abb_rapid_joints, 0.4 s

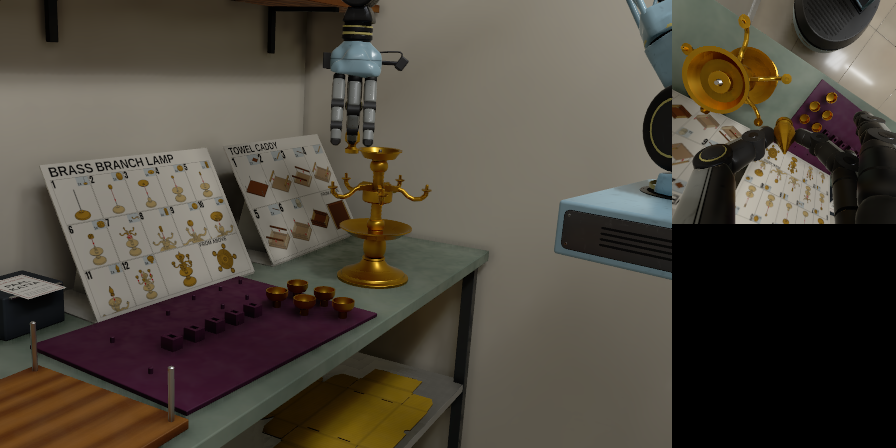R joints 25 29 47 103 -25 59 -100, 679 117 335, 0 0 -100, -66 75 0, 23, tips 0 -24 175, 30 99 175, 0 22 177, -30 95 176. Torso joints 559. Camera -275 1194 476, 66 -72 -23, -73 -68 5
MoveAbsJ [25.2,29.5,47.3,103.1,-24.7,58.6,-99.6], vmax, fine, tool0;
g_MoveTo 23.1;
Set_thumb [0.0,-23.9,174.8];
Set_index [30.3,99.0,175.1];
Set_middle [0.0,22.5,177.2];
Set_ring [-30.3,95.1,175.8];
Set_torso [558.7];

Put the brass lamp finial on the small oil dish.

MoveAbsJ [36.3,29.6,52.0,99.7,-25.3,64.1,-125.3], vmax, fine, tool0;
g_MoveTo 8.6;
Set_thumb [0.0,-1.4,165.0];
Set_index [30.3,98.9,175.2];
Set_middle [0.0,-14.4,159.2];
Set_ring [-30.3,94.9,175.9];
